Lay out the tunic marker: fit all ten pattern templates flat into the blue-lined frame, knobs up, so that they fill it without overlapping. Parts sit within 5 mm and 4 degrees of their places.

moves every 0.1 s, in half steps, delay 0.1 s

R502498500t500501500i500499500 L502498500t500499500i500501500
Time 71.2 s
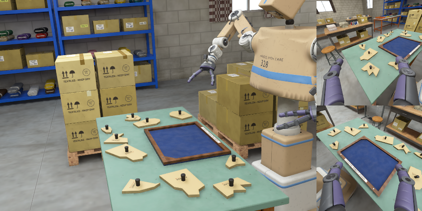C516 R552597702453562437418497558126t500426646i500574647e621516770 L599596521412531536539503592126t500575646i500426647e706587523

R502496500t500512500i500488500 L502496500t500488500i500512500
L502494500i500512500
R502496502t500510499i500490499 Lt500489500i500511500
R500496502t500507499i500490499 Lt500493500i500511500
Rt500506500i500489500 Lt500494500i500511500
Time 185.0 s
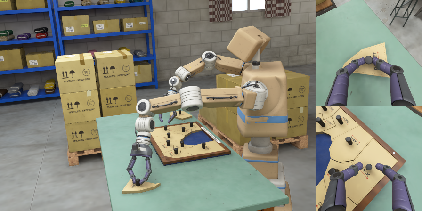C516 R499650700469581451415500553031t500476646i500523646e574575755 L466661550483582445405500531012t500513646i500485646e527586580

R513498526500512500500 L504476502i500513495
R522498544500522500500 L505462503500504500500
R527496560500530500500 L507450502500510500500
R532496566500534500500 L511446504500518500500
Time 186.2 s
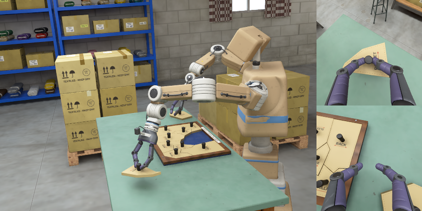C516 R513649736446582479464501593031t500476646i500523646e593568781 L469646554463582456424500565012t500513646i500485646e539574560

R530498570500538500500e527510527 L516496520500530500500
R529498572502538499500 L519496524500530500500
R530500570502536499500 L520496525500530500500
R530498570500536500500 L520498525500530500500
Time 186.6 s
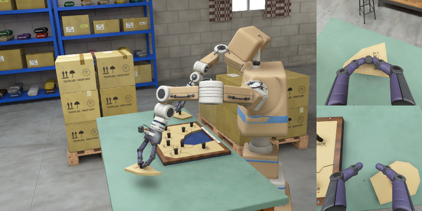C516 R519649752443582495492501600031t500476646i500523646e600569787 L471646559454582465441500581012t500513646i500485646e544574552

R529498572500538500500 L521496527500530500500
R527498566502534499500 L524496530502528499500
R524498560502530499500e512512511 L523496533502530499500
R519498543500524500500e507514509 L525496534500530500500
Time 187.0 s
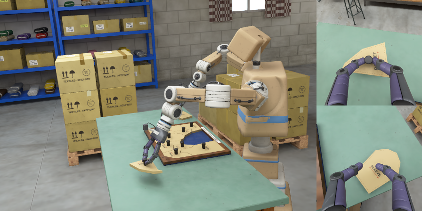C516 R525650767443582510518501598031t500476646i500523646e605569790 L475646565447582477460501592012t500513646i500485646e550577546

R512498528500516500500e501510504 L526496536500528500500
R506498513e497502500 L527498537500530500500
R504498505 L528498539502530499500
L530496540502530499500
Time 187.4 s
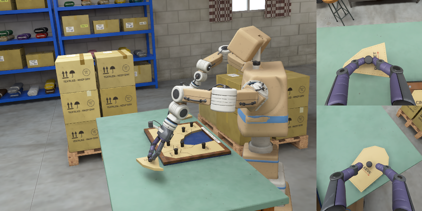C516 R528650774445582517530501595031t500476646i500523646e607571792 L480646573443582489481501598012t500513646i500485646e554579541

L529496543500530500500
L530498545500528500500e509500493
L531498549502528499500
L533496551502530499500
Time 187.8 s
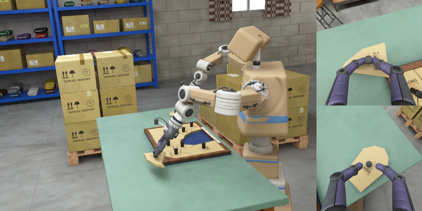C516 R528650774445582517530500595031t500476646i500523646e607571792 L486646583442582501503501600012t500513646i500485646e557581539

L534496549500530500500
L535498551500530500500
L538498557500530500500
L537496560502530499500
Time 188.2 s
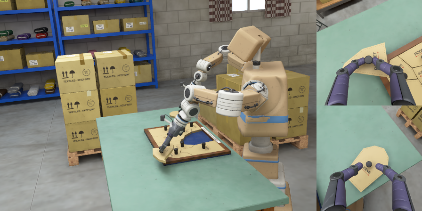C516 R528650774445582517530500595031t500476646i500523646e607571792 L493646594444582514525501597012t500513646i500485646e558581538

L538496561502530499500
L540496563500530500500
L540498563500530500500
L542498566502530499500
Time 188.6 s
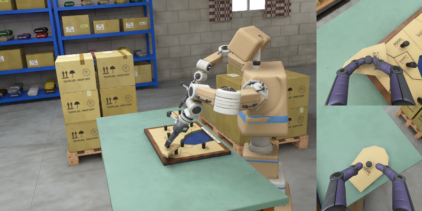C516 R528650774445582517530500595031t500476646i500523646e607571792 L501646607449582526546501589012t500513646i500485646e556580540

L542496569502530499500
L543496570500530500500
L544496572500530500500
L547498575500530500500
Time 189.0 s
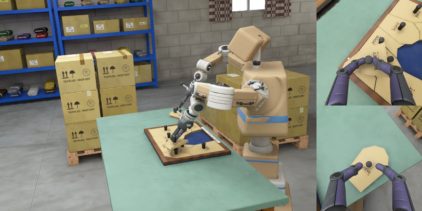C516 R528650774445582517530500595031t500476646i500523646e607571792 L511646625457582538567501574012t500513646i500485646e548575548

L547496575503530500500e468480546
L549496578502530499500e465476556
L549496581502530499500e464476567
L552498584500532500500
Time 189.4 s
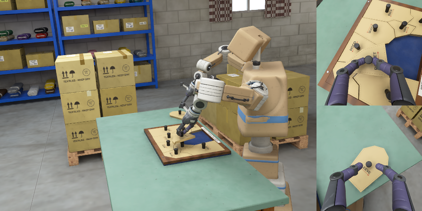C516 R528650774445582517530500595031t500476646i500523646e607571792 L521646642467582546582501558012t500513646i500485646e540570560

L552498584500530500500
L553498586502530499500
L552498589502530499500
L550504583503528500500e477498584
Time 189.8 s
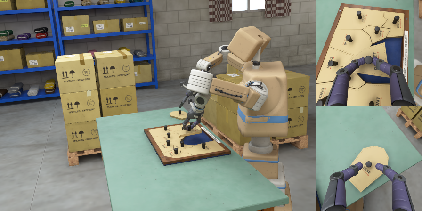C516 R528650775445582517530500595031t500476646i500523646e607571792 L532646661478582552593500538012t500513646i500485646e533567578

L547514575503524500500e481504579
L535526557500518500500
L523534535500512500500
L512530516503506500500
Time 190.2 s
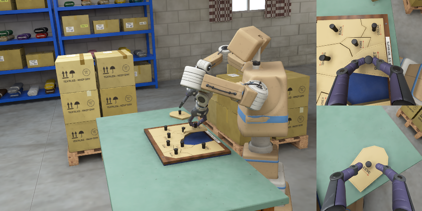C516 R528650775445582517530500595031t500476646i500523646e607571792 L541650675486582555597501524012t500513646i500485646e530568591

L504520502
hold
L502500496500500500500
hold
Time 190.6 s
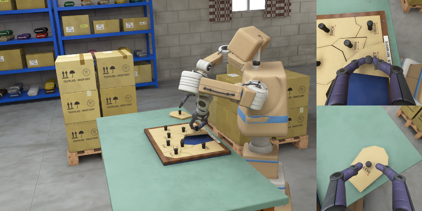C516 R528650775445582517530501595031t500476646i500523646e607571792 L542655677488582556598500521012t500513646i500485646e528572594

hold
hold
hold
L502496499
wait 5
R501496494 L500498497
hold
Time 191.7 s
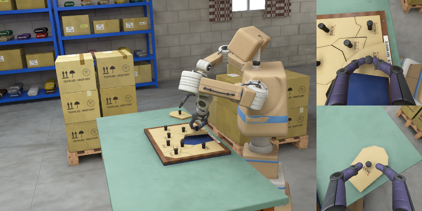C516 R528650775445582517530501595031t500476646i500523646e607571792 L542655677488582556598500521012t500513646i500485646e528572594

L500498497
hold
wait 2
L500498497498500501500
L500500497
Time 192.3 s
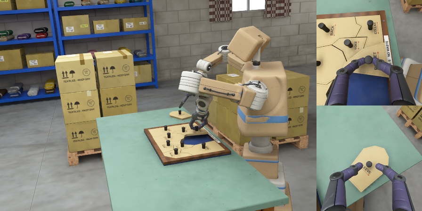C516 R528650774445582517530501595031t500476646i500523646e607571792 L542655677488582556598500521012t500513646i500485646e528572594

L500502497500500503500
L502504496
L502506496
L502508499
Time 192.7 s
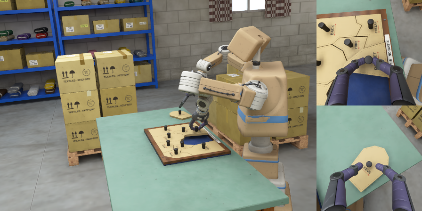C516 R528650774445582517530501595031t500476646i500523646e607571792 L541656677487582555598502521012t500513646i500485646e528573595

L501508502
L502506503
L504506505
L502504503
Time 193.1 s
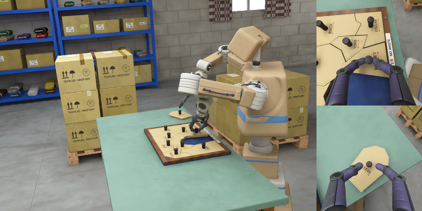C516 R528650774445582517530501595031t500476646i500523646e607571792 L541658677487582555598502521012t500513646i500485646e528575595

L501502502
hold
L502498499
hold
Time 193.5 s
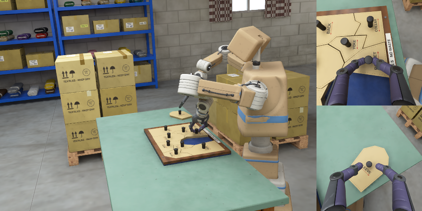C516 R528650774445582517530501595031t500476646i500523646e607571792 L542659678487582555598502521012t500513646i500485646e527576596

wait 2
R502498499 Lt500495498i500509497
R502500499 Lt500499500i500502500
R499508498 Lt500502500i500498500
R496518501 Lt500504500i500496500
R493534501 L502496499t500508500i500494500
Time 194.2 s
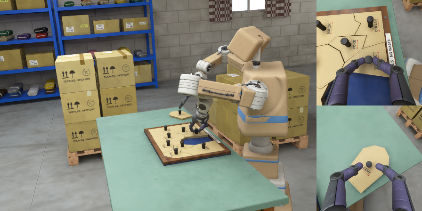C516 R527651774445582517530500595031t500476646i500523646e606572792 L542659678487582555598502521015t500515646i500483647e527576596

R494544499t500504500i500496500 Lt500509500i500492500
R496538498 L502488499t500506500i500495500
R499524498t500504500i500496500 L503478498i500498500
Rt500504500i500496500 L503464498
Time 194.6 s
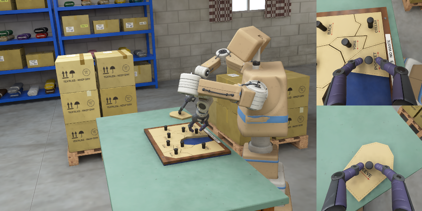C516 R526661775445582517530500595024t500480646i500520646e603577792 L541657678487582555598502521031t500524646i500476647e528574596

Rt500504500i500496500 L503458498
R502496499500502500500t500504500i500496500 L502464499
Rt500504500i500496500 L502474499
Rt500504500i500496500 L502486499
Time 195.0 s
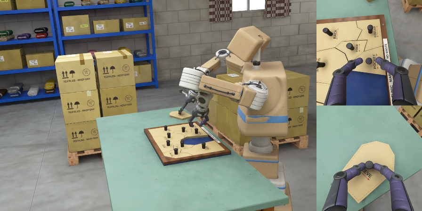C516 R526661775445582517531501595016t500484646i500516646e603578792 L542651678487582555598502521031t500524646i500476647e529569595

Rt500501500i500499500 L502494499
Rt500503499i500494498
Rt500506497i500489495
Rt500508496i500487494 L499498496
R503488498i500488495 L493494485500496500500
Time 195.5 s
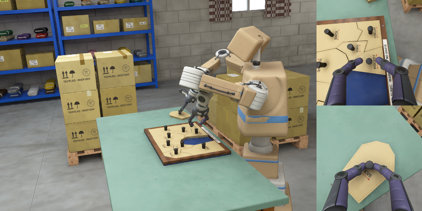C516 R526661775446582517531500595012t500486646i500514646e603578792 L542650678487582555598502521031t500524646i500476647e530568595

R505478496t500508497i500488496 L485492471500490500500
R506462482500496500500 L470486450500482500500e509490450
R507450464500490500500 L455482431500476500500e515490429
R509446437500482500500 L449482420500474500500e520496415
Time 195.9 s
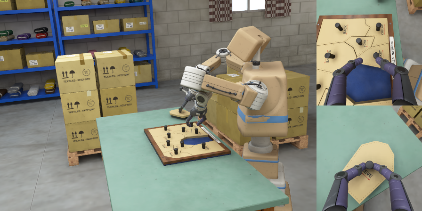C516 R527655771445582515527501596012t500486645i500514646e604574791 L535647668480582553594502533031t500524646i500477647e532566584

R511450414500474500500 L446480415500472500500
R511460402500470500500 L443478415500470500500
R512474399500470500500e474476470 L445480418500470500500
R512486396500468500500e468480466 L444480417500470500500
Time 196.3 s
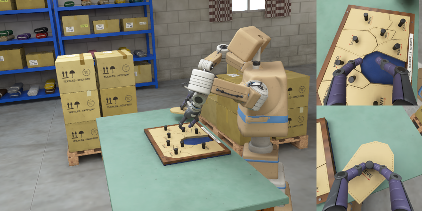C516 R529647751443582504507500600012t500486645i500514646e601567787 L522643650469582548585501552031t500524646i500477647e538568565

R514494395499468498500e464486465 L443480415500470500500
R515496396499470498500 L444480417498472501500
R515496396500468500500 L444478417498470501500
R514496399498468501500 L445478418500470500500
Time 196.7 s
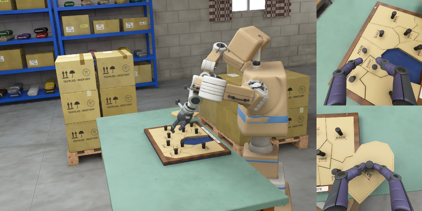C516 R531646728444582491483500599012t500486645i500514646e593564778 L509639631460582541572501569031t500524646i500477647e547572551

R514498399497468500500 L444478419500470500500e529512466
R513498398500468500500 L444478419498470501500e526508472
R512496396500468500500 L445478421498470501500e519508479
R512496396498468501500 L448480424498472501500e515510483
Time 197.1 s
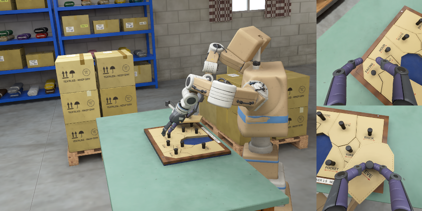C516 R533646708447582479463500593012t500486645i500514646e587564771 L498636615453582533557500582031t500524646i500477647e552574544

R513496400498468501500 L454482432500476500500e510508490
R514496399497468500500 L466486451500482500500e505502496
R514496399499470498500 L481488469498488501500
R513496398498470501500 L492492486
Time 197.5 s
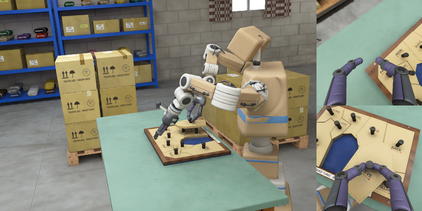C516 R536646685454582467443501582012t500486645i500514646e579564759 L489633602449582526544499590031t500524646i500477647e555576541

R513494400498468501500 L499494498498496501500
R512494406498470501500 L502496503
R509498419498474501500
R508504440498480501500e490510455
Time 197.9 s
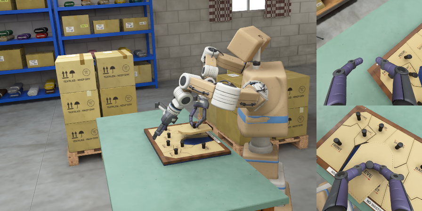C516 R538646664462582458426501567012t500486645i500514646e574566745 L488633601448582524542500591031t500524646i500477647e555575541

R506512459500486500500
R506524482
R503534498
R502530503
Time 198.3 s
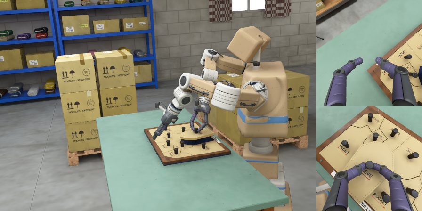C516 R539651656466583455420501561012t500486645i500514646e572569737 L488633601448582524542500591031t500524646i500477647e555575542

R502518503
R504506502
hold
hold
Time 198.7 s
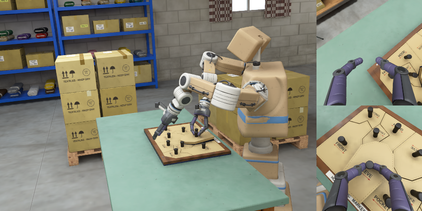C516 R539655656466582455421501561012t500486645i500514646e571573737 L488633601448582524542500591031t500524646i500477647e555575542

hold
R501496502
hold
hold
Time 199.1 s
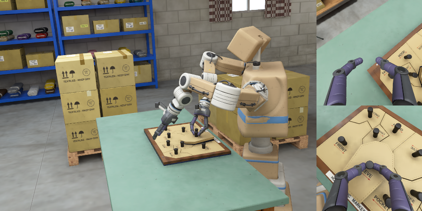C516 R539655656466582455421501561012t500486645i500514646e571573737 L488633601448582524542500591031t500524646i500477647e555576542

hold
hold
hold
R504496505i500487495 L504496505
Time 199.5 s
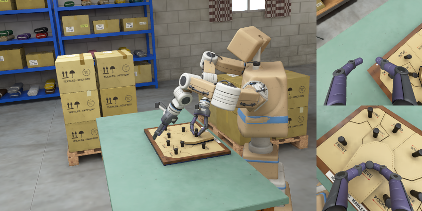C516 R539655656466582455421501561012t500486645i500514646e571573737 L488633601448582524542500591031t500524646i500477647e555575542

hold
hold
hold
hold
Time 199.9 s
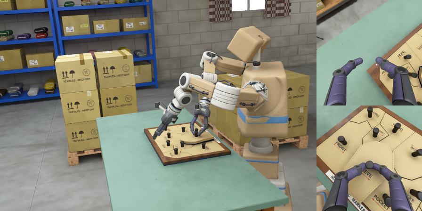C516 R539655656466582455421501561012t500486645i500514646e571573737 L488633601448582524542500591031t500524646i500477647e555575542

hold
hold
hold
hold
hold
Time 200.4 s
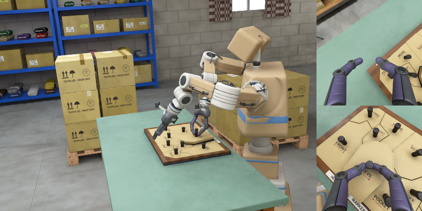C516 R539655656466582455421501561012t500486645i500514646e571573737 L488633601448582524542500591031t500524646i500477647e555575542

R502498503500502503500
R502498503501504504500
R504498502501504504500
R503498500
R503504500
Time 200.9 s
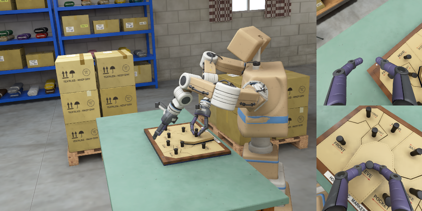C516 R539655657463582456422499562012t500486645i500514646e571572737 L488633601448582524542500591031t500524646i500477647e555575542

R504506502
R504506502
R503506500
R503508500
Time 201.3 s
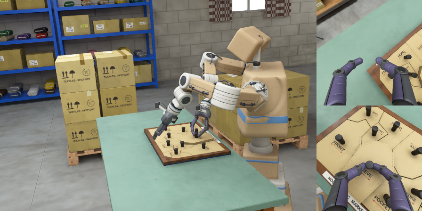C516 R539657657463582456422498563012t500486645i500514646e570574736 L488633601448582524542500591031t500524646i500477647e555575542

R503508500
R501506502
R502502503
hold
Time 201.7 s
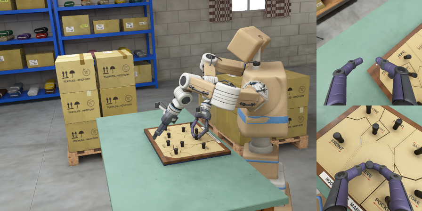C516 R539659656463582456422498563012t500486645i500514646e570575736 L488633601448582524542500591031t500524646i500477647e555575542

hold
R503496500
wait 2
Rt500507498
Rt500503499i500494498
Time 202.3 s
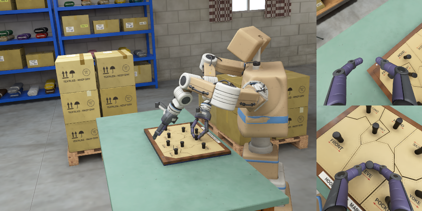C516 R539659656463582456422498563012t500486646i500514646e570576736 L488633601448582524542500591031t500524646i500477647e555575542

Rt500500499i500501500
Rt500498500i500503500
Rt500496500i500504500
Rt500492500i500508500
hold
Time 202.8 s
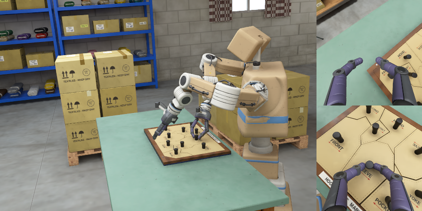C516 R539659656463582456422498563019t500482646i500517647e570575736 L488633601448582524542500591031t500524646i500477647e555575542

hold
hold
R501492502
R503482500
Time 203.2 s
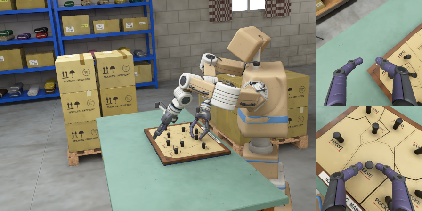C516 R539659656463582456422498563031t500476646i500523647e570575736 L488633601448582524542500591031t500524646i500477647e555575542

R504468502
R504456502
R511452504500504500500
R524456511500508500500
